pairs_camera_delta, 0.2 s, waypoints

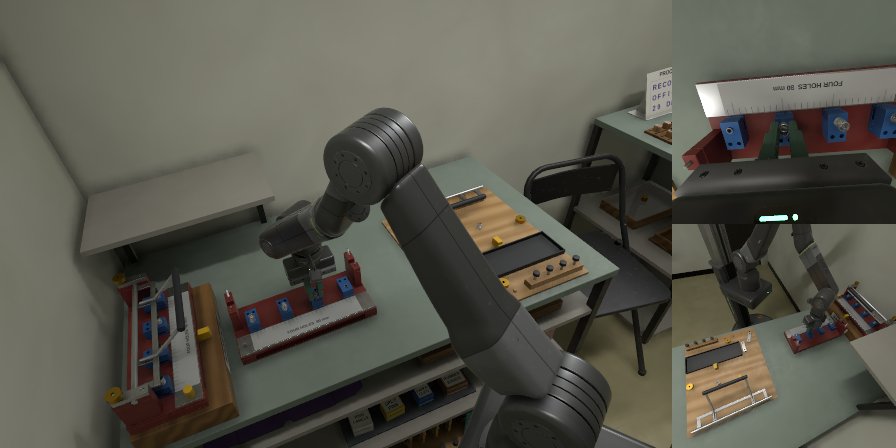R -51 169 1035, 10 77 63, -93 30 -22, 13. Base. Camera 851, -10 -77 -63

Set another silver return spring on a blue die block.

position x=+0 y=+0 z=+1 grip=+15 | base forward=+0 left=+0 turn_left=+0.0
